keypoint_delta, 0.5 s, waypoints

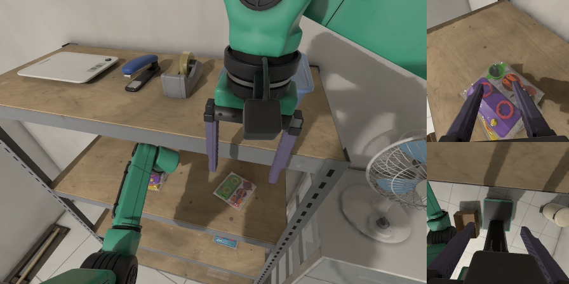R 45 238 191, 0 100 0, 97 0 -24, 80. L -258 593 485, -54 71 46, 66 1 75, 50. Camera 656, 0 69 72, 100 0 0

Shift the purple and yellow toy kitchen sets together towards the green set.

R501500499 L499521500505500502503501503
